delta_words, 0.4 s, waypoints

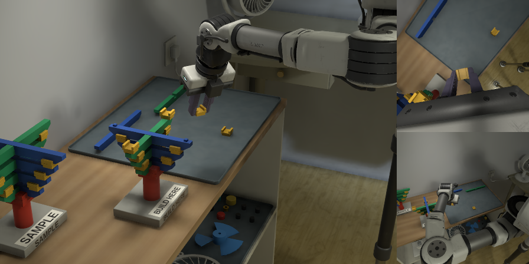R 6 645 1368, -18 93 33, 88 0 47, 25. Base. Camera 814, 0 46 89, 100 -1 0

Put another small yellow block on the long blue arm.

R left 1 up 38 near 124 ccw 26 close 25 B500500500
